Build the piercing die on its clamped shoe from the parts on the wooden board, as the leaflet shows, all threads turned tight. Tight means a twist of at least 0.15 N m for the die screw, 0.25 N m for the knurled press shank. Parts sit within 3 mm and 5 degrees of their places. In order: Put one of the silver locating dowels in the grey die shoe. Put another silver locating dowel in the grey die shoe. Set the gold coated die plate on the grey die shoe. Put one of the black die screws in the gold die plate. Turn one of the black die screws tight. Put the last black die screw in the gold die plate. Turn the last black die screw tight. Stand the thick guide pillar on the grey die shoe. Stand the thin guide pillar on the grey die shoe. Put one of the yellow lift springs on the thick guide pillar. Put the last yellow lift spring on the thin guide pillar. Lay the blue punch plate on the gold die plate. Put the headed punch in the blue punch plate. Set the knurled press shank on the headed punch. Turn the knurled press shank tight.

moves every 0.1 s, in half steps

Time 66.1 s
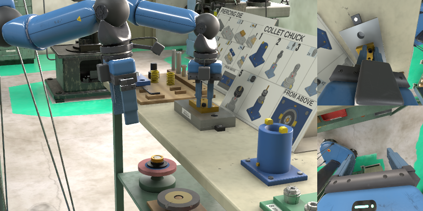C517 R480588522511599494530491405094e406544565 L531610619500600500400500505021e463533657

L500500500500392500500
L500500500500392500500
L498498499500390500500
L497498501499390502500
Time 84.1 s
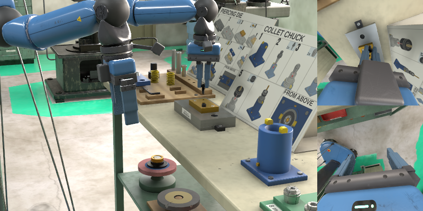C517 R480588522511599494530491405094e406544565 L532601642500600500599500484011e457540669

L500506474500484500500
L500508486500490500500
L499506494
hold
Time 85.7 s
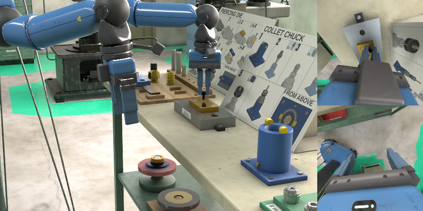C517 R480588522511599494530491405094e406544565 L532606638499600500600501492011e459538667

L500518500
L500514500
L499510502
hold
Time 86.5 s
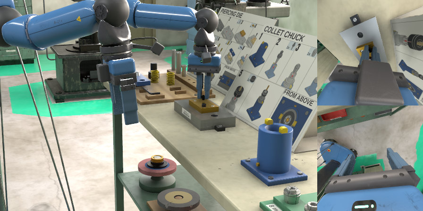C517 R480588522511599494530491405094e406544565 L532609638499600499595500470011e459538667

L502502501500602500500
L502502501500606500500
L502502501498606499500
L502502501498604499500
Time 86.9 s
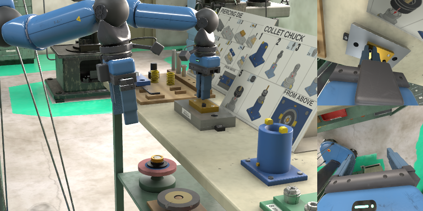C517 R480588522511599494530491405094e406544565 L532609638499600500545500411011e459538667

L502502501498604499500
L502502501498606499500
L503502499498606499500
L503502499499604497500
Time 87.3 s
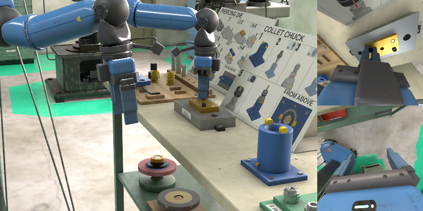C517 R480587522511599494530491405094e406544565 L532609638499600500467499406011e459538667

L503502499499604497500
L503502499498604499500
L501502498498604499500
L501502498498606499500
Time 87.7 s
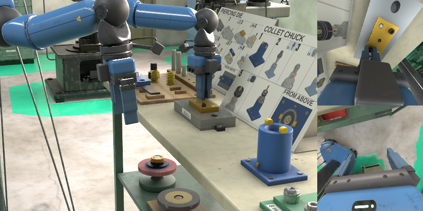C517 R480587522511599494530491405094e406544565 L532609638499600500410499457011e459538667

L501502498498606499500
L501502498498604499500
L501502498498606499500
L501502498498606499500
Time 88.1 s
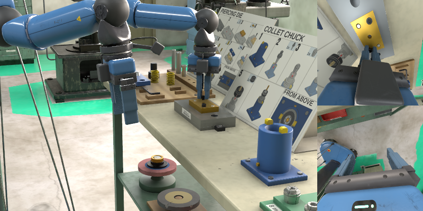C517 R480587522511599494530491405094e406544565 L532609638499600500406500535011e459538667

L501502498498606499500
L501502498498604499500
L501502498498604499500
L500504500498606499500
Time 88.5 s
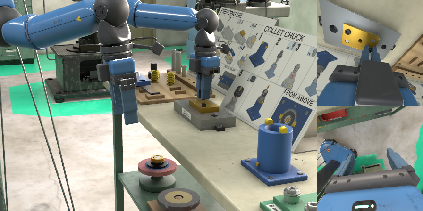C517 R480587522511599494530491405094e406544565 L532609638499600500460500592011e459538667

L500504500498606499500
L500504500498598499510
L500504500498560499500
L500502500500520500500
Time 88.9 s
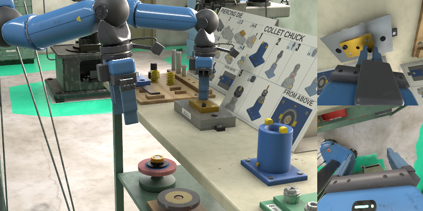C517 R480588522511599494530491405094e406544565 L532610638499600500515500599021e459538667

L500502500500504500500
L498500499500492500500
L498498499500454500500
L498498499500412500500
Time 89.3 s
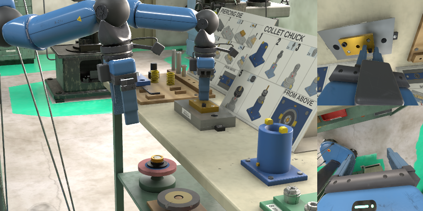C517 R480588522511599494530491405094e406544565 L532610638499600500491500600021e459538667

L500498500500394500500
L499500502500392500500
L500500500500390500500
L500500500502390501500
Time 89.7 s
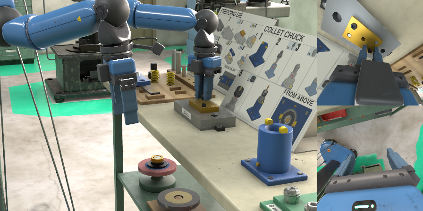C517 R480588522511599494530491405094e406544565 L532610638500600499420500560021e459538667

L500498500502392501500
L500498500500392500500
L500500500500390500500
L499500502502390501500
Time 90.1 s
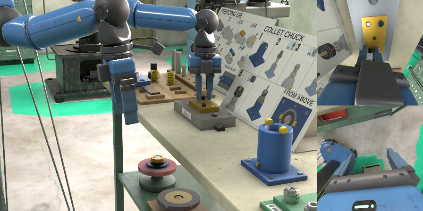C517 R480588522511599494530491405094e406544565 L532610638500600500402500481021e459538667

L499498502502390501500
L500498500500392500500
L500500500500392500500
L500500500500390500500
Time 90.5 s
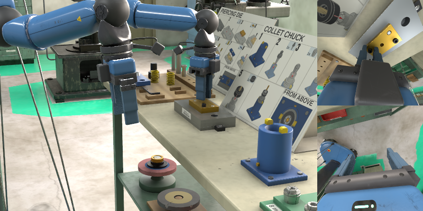C517 R480588522511599494530491405094e406544565 L532610638500600500448500415021e459538667

L500498500500390500500
L498498499500390500500
L498500499500390500500
L500500500500392500500
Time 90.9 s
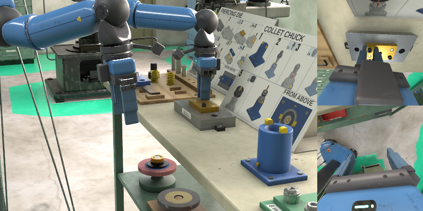C517 R480588522511599494530491405094e406544565 L532610638500600500529500404021e459538667

L500500500499392502500
L500498500499390502500
L499498502502390501500
L499500502502392501500
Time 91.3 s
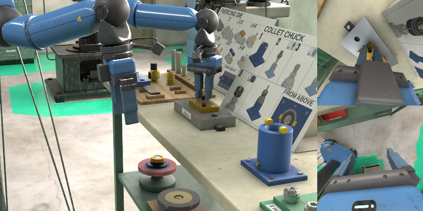C517 R480588522511599494530491405094e406544565 L532609638499600500590501457021e459538667

L500500500500392500500
L500498500500390500500
L500498500500390500500
L500500500502390501500
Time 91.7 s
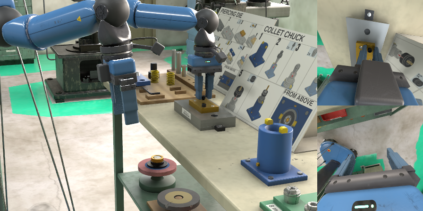C517 R480588522511599494530491405094e406544565 L532609638499600499592501539021e459538667

L500500500502392501500
L500498500500400500500
L497500501500436500500
hold
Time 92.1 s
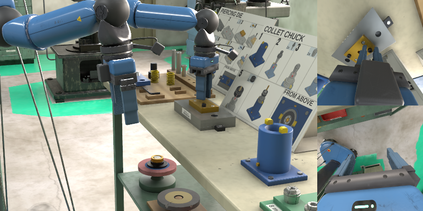C517 R480588522511599494530491405094e406544565 L532609638499600499555501584021e459538667

L500500500
L500498500500500500479
L500498500
hold
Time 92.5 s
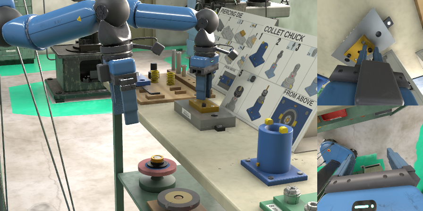C517 R480588522511599494530491405094e406544565 L532609638499600499555501584021e459538667

hold
hold
hold
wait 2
L500500500500548500500
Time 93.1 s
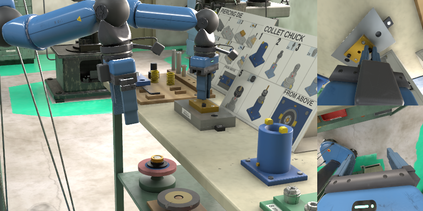C517 R480588522511599494530491405094e406544565 L532609638499600499555501584012e459538667

L500500500500594500500
L500500500498606499500
L500500500498608499500
L500500500498610499500
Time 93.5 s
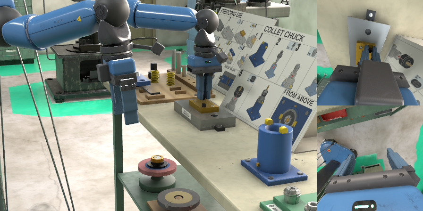C517 R480588522511599494530491405094e406544565 L532609638499600500597501523012e459538667

L500500500498610499500
L500500500498610499500
L500500500498610499500
L500500500498608499500
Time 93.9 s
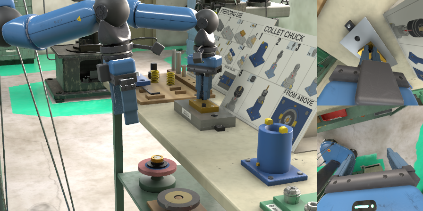C517 R480588522511599494530491405094e406544565 L532609638499600500582500442012e459538667

L500500500498608499500
L500500500498610499500
L500500500498610499500
L500500500498608499500
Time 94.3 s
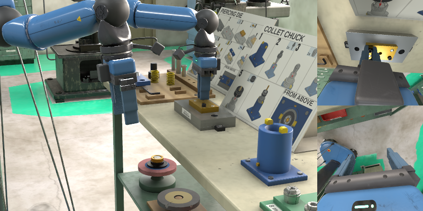C517 R480588522511599494530491405094e406544565 L532609638499600499512500401012e459538667

L500500500498608499500
L500500500498610499500
L501500498498610499500
L501500498498610499500
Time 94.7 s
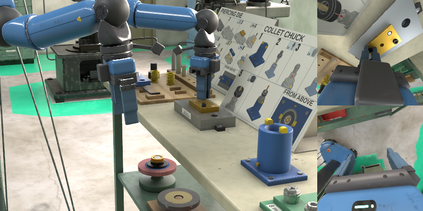C517 R480588522511599494530491405094e406544565 L532610638499600500434499425012e459538667

L501500498498610499500
L500500500498608499500
L500500500498608499500
L500500500498610499500
